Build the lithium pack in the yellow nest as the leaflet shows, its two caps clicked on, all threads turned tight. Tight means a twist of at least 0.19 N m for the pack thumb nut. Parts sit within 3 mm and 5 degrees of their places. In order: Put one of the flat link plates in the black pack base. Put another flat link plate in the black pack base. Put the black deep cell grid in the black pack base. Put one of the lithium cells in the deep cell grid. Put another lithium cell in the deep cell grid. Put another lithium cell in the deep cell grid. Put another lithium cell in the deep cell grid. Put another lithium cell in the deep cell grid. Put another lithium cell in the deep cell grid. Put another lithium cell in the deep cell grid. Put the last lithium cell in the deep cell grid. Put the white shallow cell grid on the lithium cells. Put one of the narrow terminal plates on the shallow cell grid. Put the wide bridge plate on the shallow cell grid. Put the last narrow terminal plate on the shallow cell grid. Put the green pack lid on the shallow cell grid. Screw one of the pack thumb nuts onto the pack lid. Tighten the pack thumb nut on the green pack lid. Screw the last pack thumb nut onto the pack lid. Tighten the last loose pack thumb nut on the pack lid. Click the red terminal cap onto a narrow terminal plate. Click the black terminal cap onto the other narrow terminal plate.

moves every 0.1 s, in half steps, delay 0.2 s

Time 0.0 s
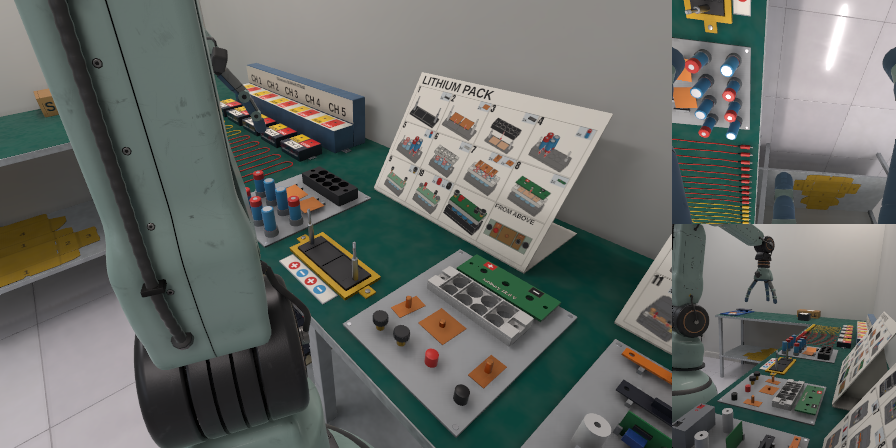C534 R446551394500600500403500476142t500418647i571541647m429541647e471474311

hold
B500501498
B500504491
B501507482
B501511473
B501515465
B502518458
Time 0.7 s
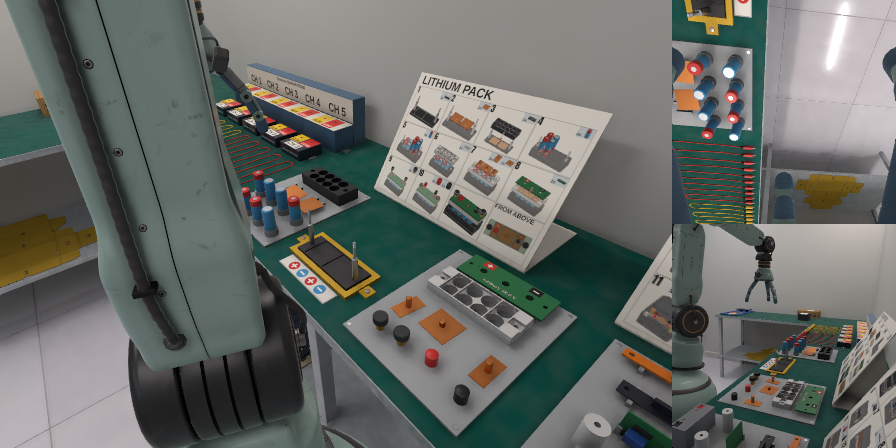C534 R447551394500600500402500479142t500418647i571541647m429541647e468474311

B502521450
B503524444
B503527438
B503529432
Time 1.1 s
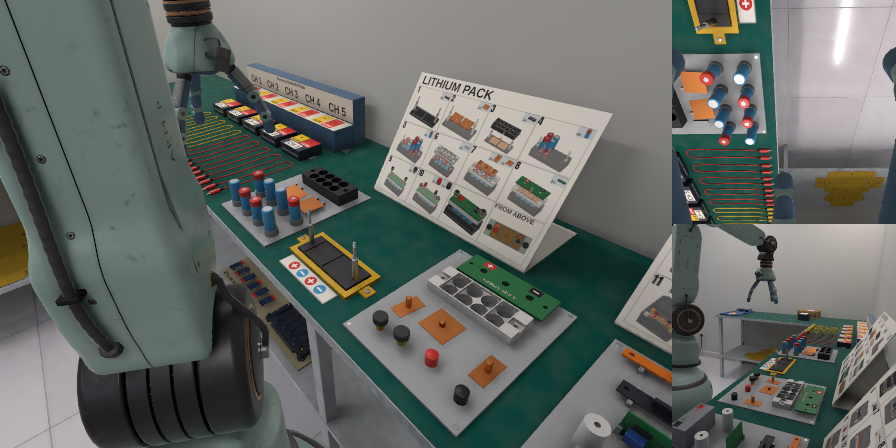C534 R450551396500600500400500493142t500418647i571541647m429541647e459474310

B504530427
B505533422
B505534420
B504534420
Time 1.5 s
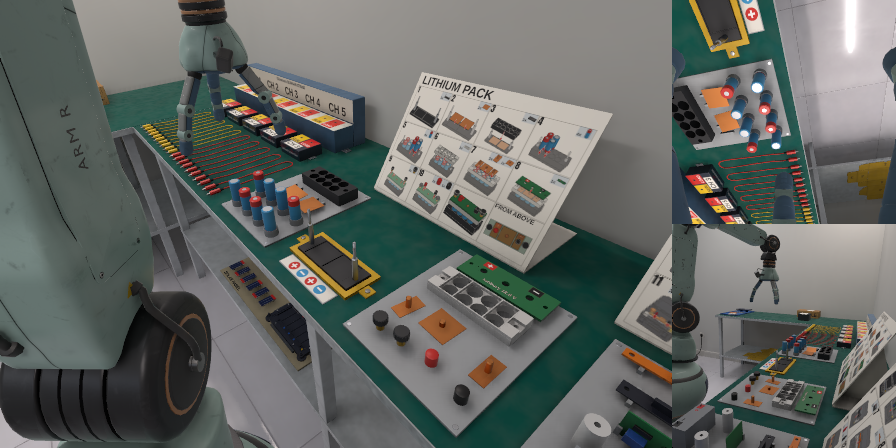C534 R456551397500600501401500514142t500418647i571541647m429541647e446474312

B504534418
B505534420
B505534418
B505533422
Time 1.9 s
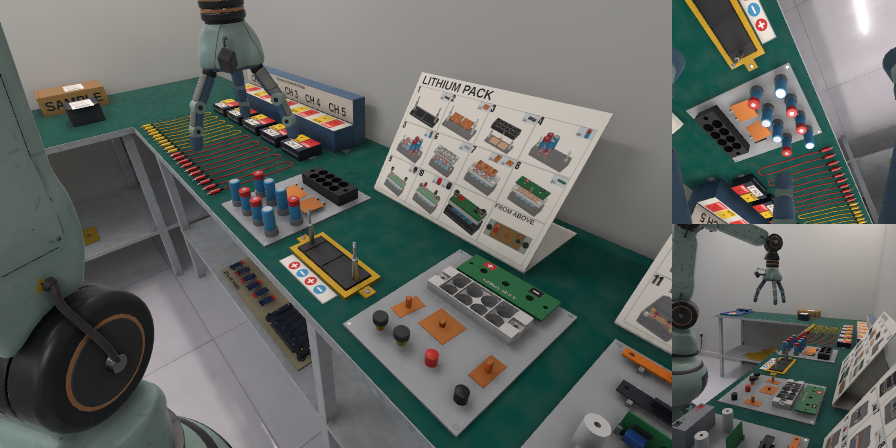C534 R462551397500600501407500538142t500418647i571541647m429541647e432474317

B504532425
B504530428
B503528432
B503526438
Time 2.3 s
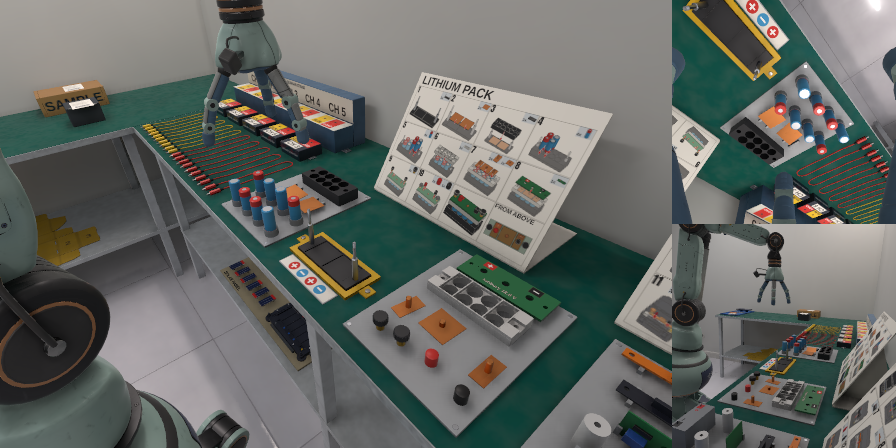C534 R468551396500600501419500558142t500418647i571541647m429541647e420474325

B503523445
B502521451
B502518458
B501514467
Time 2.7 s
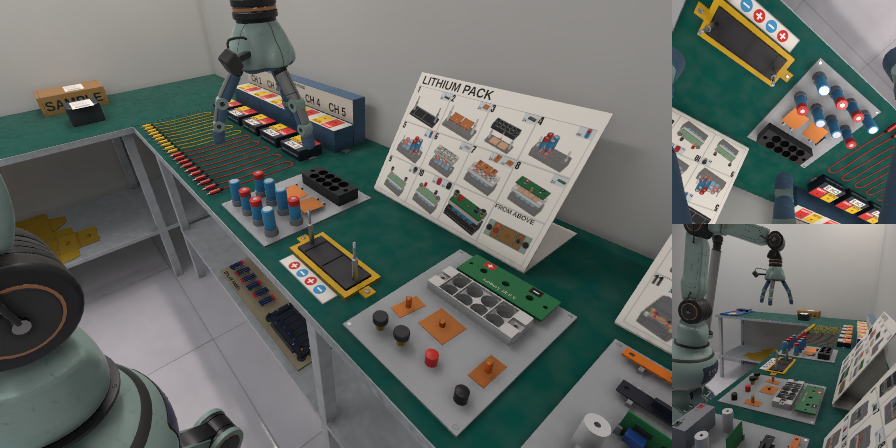C534 R473551394500600501430500572142t500418647i571541647m429541647e413474332

B501510476
B500506484
B500503492
hold
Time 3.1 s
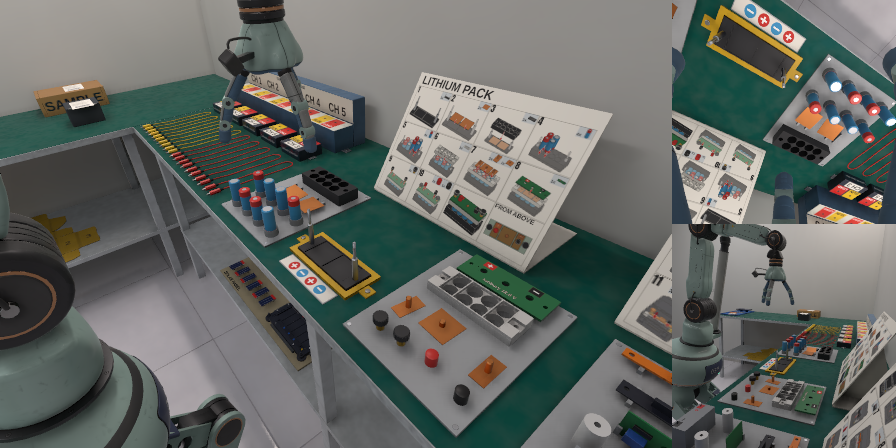C534 R475551393500600500437500578142t500418647i571541647m429541647e410474336

hold
R499514516500522500500t500503500i497498500m503498500
R497530534500544500500t500512500i490494500m510494500
R498544551500552500500i490494500m510494500
